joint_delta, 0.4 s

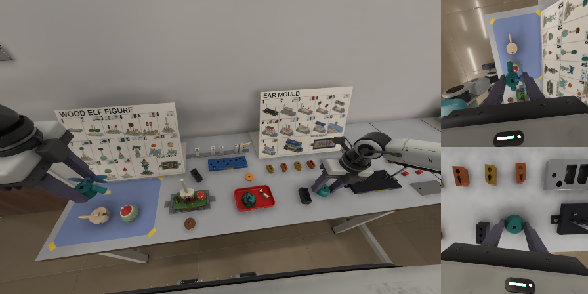R joints 94 77 -123 102 -95 61 -145, 382 -442 764, 0 0 -100, -15 -99 0, 55. L joints 112 75 -104 125 -81 93 -39, 354 323 966, 0 0 -100, 100 4 0, 48. Torso joints 349. Base. Head -5 48. Camera 149 -7 1317, 67 -6 -74, -9 -100 0

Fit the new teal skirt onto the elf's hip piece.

R569547558552520625495490 L500500500500500500500460
